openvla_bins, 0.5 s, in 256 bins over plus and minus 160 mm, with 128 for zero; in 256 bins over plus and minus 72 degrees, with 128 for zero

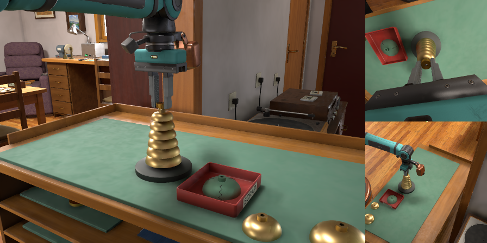R -49 -44 718, 1 96 28, -87 -13 47, 23. Camera 341, -1 -96 -28

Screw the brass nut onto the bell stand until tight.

128 128 128 129 177 143 0
